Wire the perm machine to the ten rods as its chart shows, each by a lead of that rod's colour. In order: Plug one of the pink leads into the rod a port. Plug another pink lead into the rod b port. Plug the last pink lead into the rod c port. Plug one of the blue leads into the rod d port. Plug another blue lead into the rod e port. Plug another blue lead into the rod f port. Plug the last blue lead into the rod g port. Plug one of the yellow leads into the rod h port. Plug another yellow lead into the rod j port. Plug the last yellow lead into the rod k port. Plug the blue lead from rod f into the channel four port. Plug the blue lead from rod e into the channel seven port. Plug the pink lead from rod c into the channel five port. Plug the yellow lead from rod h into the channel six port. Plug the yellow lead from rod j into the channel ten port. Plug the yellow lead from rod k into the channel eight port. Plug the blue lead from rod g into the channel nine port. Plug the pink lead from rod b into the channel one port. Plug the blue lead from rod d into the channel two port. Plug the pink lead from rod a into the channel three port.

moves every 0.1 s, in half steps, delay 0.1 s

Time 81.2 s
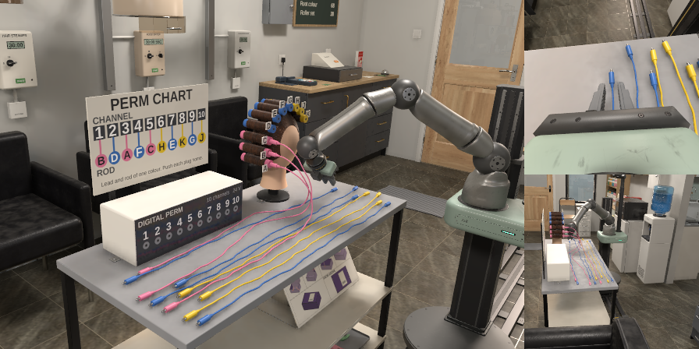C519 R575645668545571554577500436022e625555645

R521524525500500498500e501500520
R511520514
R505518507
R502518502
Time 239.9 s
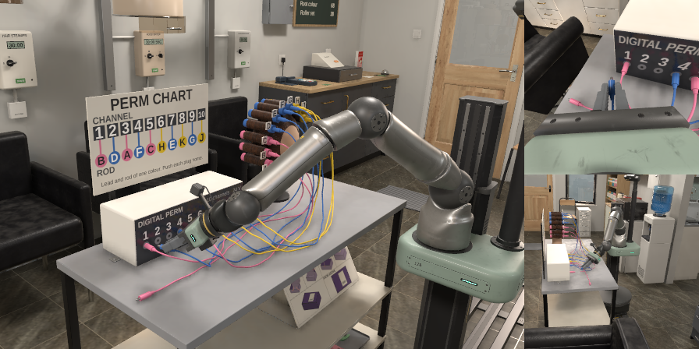C519 R453635514423557529535501594012e569553527

R513518540500534500500
R488526537500532500500
R477526531500528500500
R480520522500520500500
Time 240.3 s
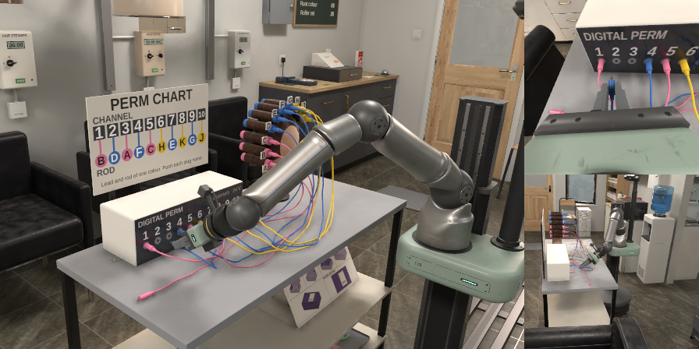C519 R454639522433557547558501582012e564560525

R486512515500512500500
hold
hold
hold
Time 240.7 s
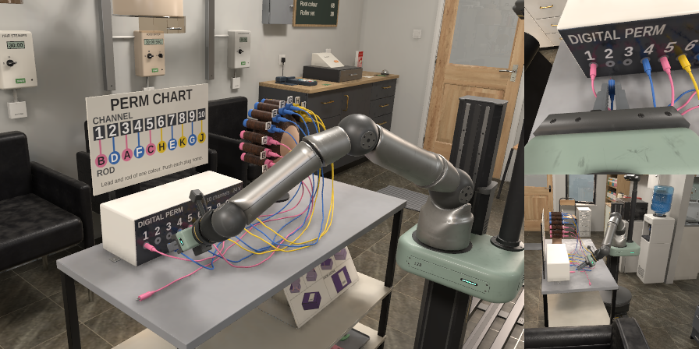C519 R452641525437557552564501577012e562564525

hold
R487500508
R477498518502500500500
R474500523
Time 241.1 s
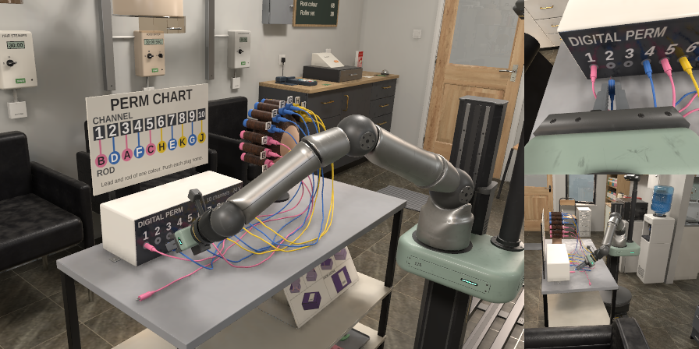C519 R449641527437557552564500577012e561565526

R475498521
R479500518
R484500511
R487498508
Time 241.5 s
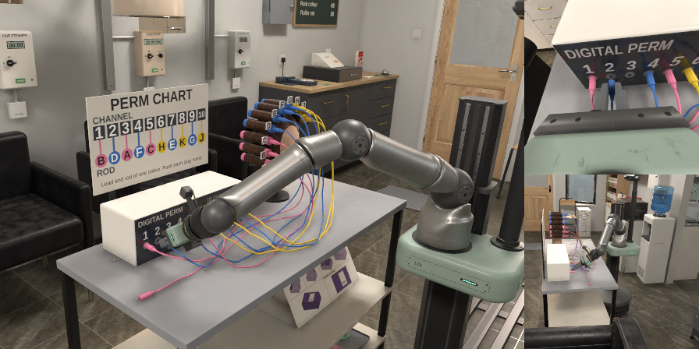C519 R445641530437557552564500577012e558568528

R488500510
R484500515
R479500520
R479500520502498502500
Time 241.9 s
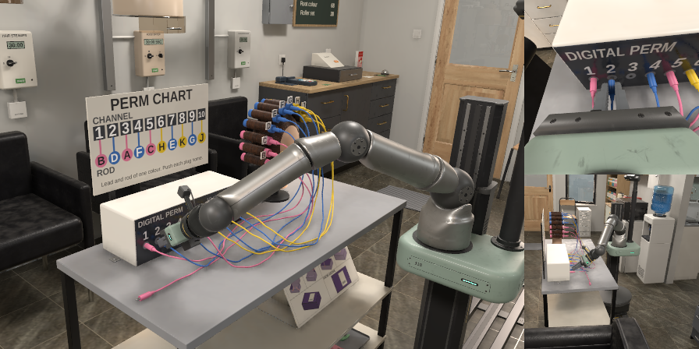C519 R444641530438559552564500577012e558569529

R481498518
R486498515
R492498510
R494498509
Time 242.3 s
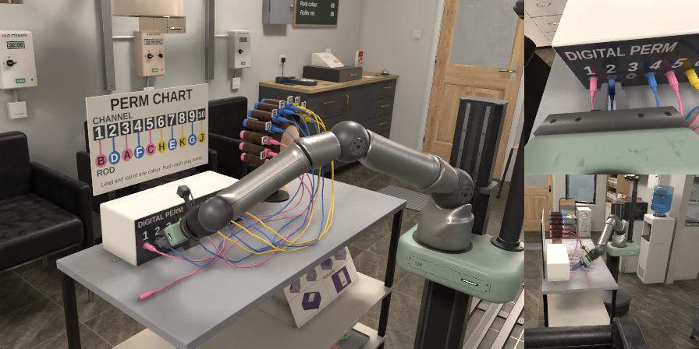C519 R444641530438558552564499577012e558569529

hold
hold
R500498502e497500505
R508498497
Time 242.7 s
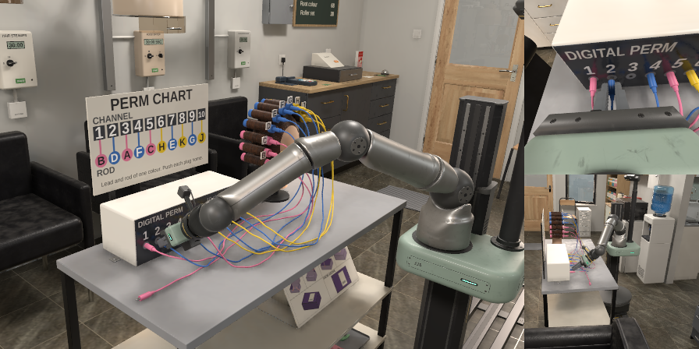C519 R444641530437558552563500577012e558568529

R515498491
R516500485
R511500492
hold
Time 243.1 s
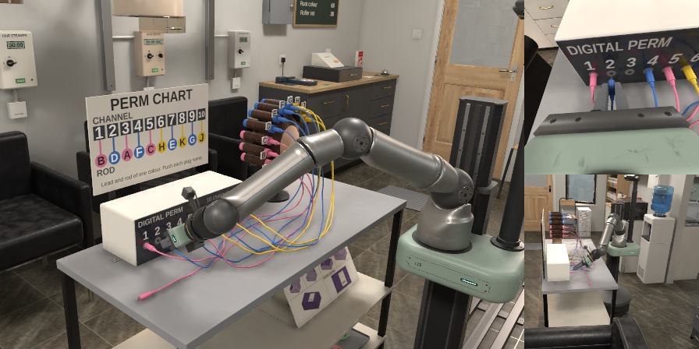C519 R447641528437557552563500577012e559566528

hold
hold
hold
hold
R498500500495502495500
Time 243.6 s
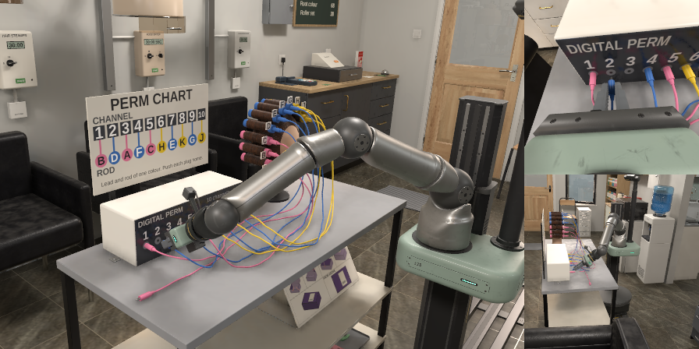C519 R447641528437557552563500577012e559566528

R496502501492502491500
R496502503490500490500
R498500500490498490500
hold
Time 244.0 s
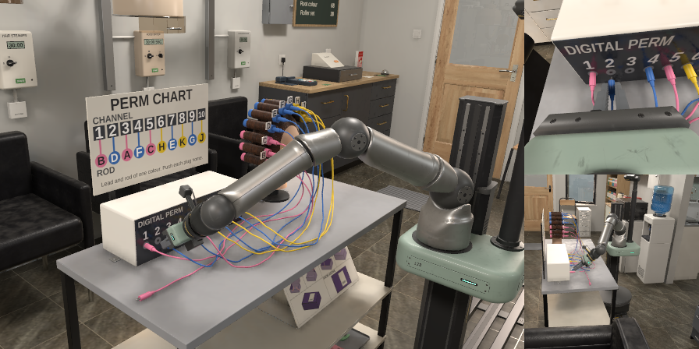C519 R447641528441564549564500577012e558567532

hold
hold
R500500500
R498500500
R493502507
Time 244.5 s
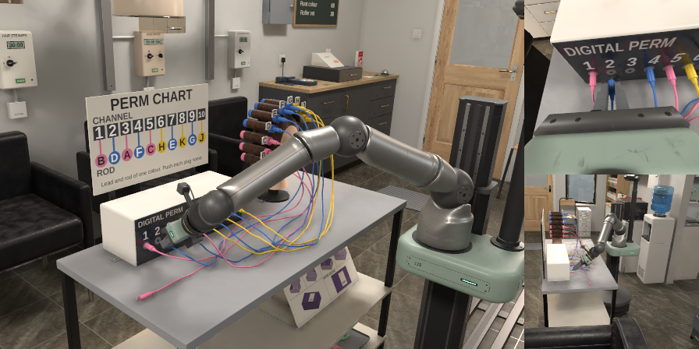C519 R447641528442566548564500577012e558567532

R486502515500502500500
R484500515
R484500513
R484500515
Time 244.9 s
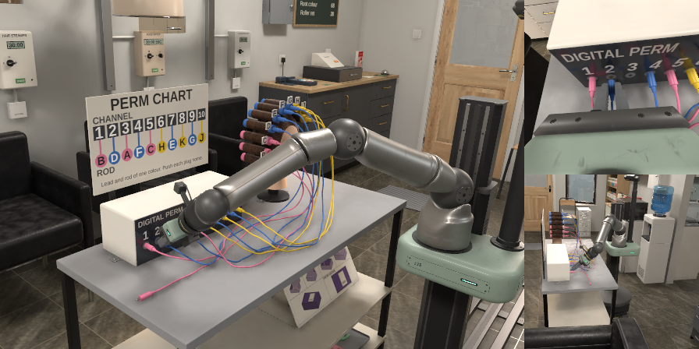C519 R444641531442566548564500577012e556569533

R481500516
R482500515
R488500510
R496500503
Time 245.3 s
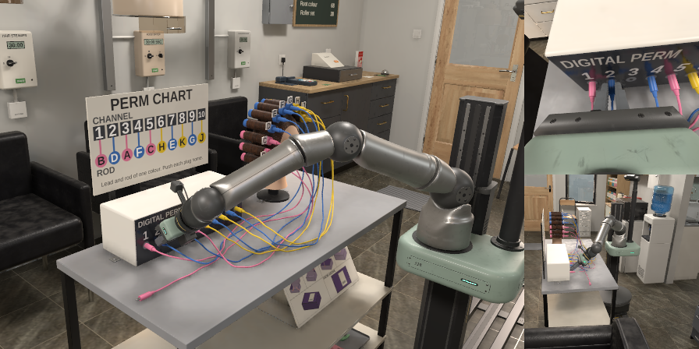C519 R443641532443567548564500576012e555570534

R502500500
R504500499
hold
hold
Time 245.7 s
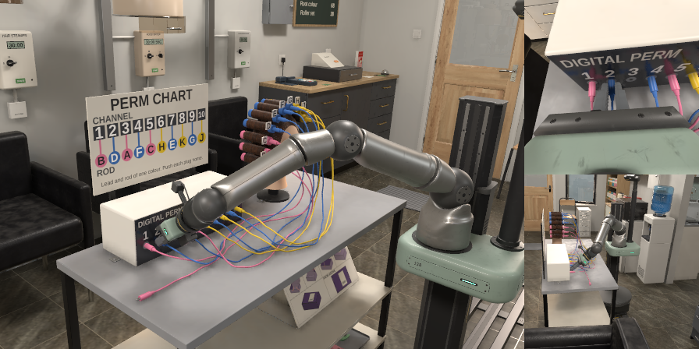C519 R443641532442566548564500577012e556569534

R502500500500500500510
hold
R502498498
R502500498
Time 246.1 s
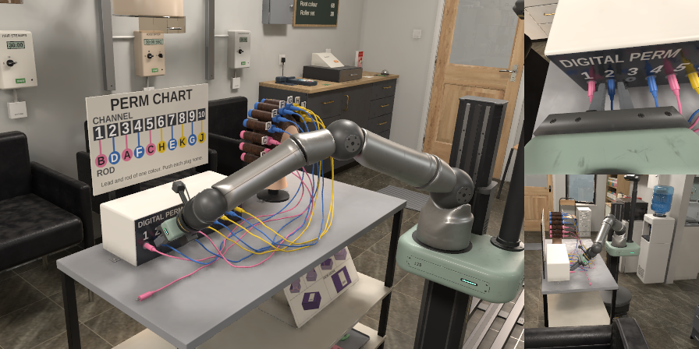C519 R443641532442566548564501577022e556569534

R507494493
R518482485
R532466474502496500500
R542456464503488504500
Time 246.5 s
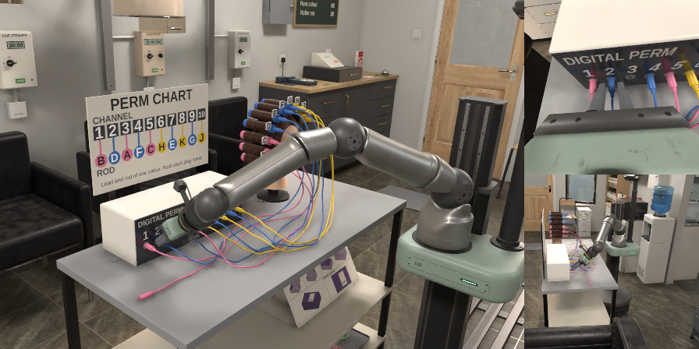C519 R446639529441565548564500577022e559564532

R540462464503480506500
R527478471505472507500
R514494475505466505500
R507500470503464504500
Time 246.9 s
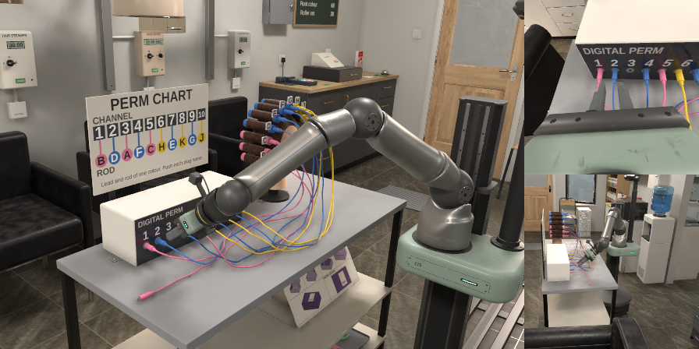C519 R453632522431561538549500587022e567552531

R500500469500464502500
R496500466500462500500
R494500467500462500500
R496502468500464500500e501490516
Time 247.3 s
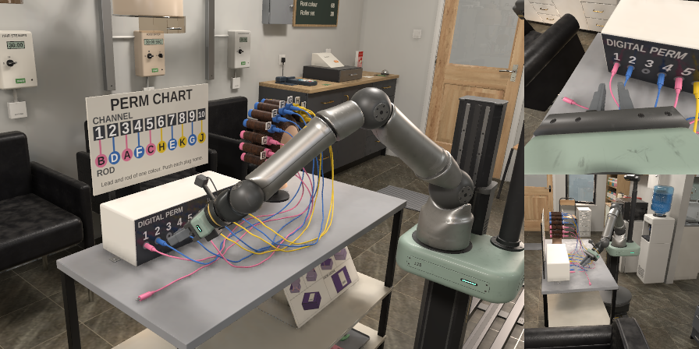C519 R453632515422560518522500598022e570548532

R496502468500464500500
R494500467498462500500
R495500464498462500500
R496500468500464500500
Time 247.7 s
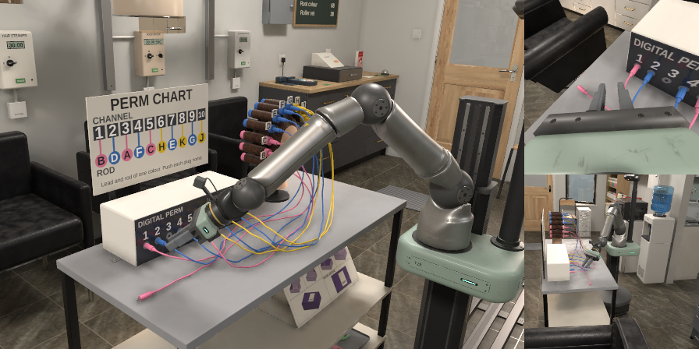C519 R452632507420560495494500600022e570547536

R494502467500464500500
R494502467500462500500
R495502470500462498500
R495504474499462496500
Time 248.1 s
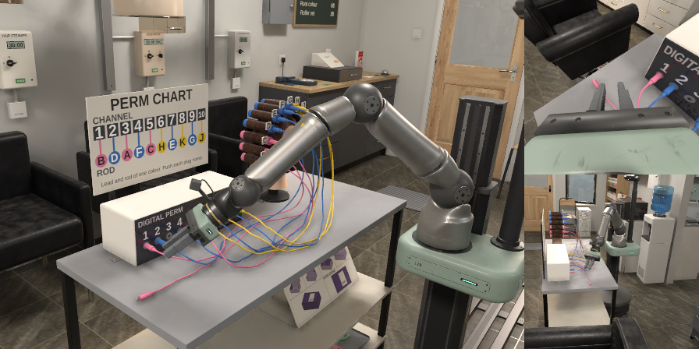C519 R451633500425560473466500594022e565549546

R498514480503464493500
R498522490504464491500
R499528492506466491500
R498528500506468491500
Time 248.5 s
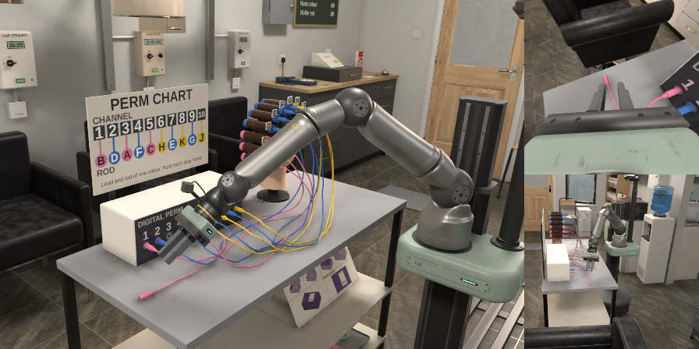C519 R451637497438565456442500581022e561554548

R501522496507472493500
R500518500505480495500
R500510498503488495500
hold
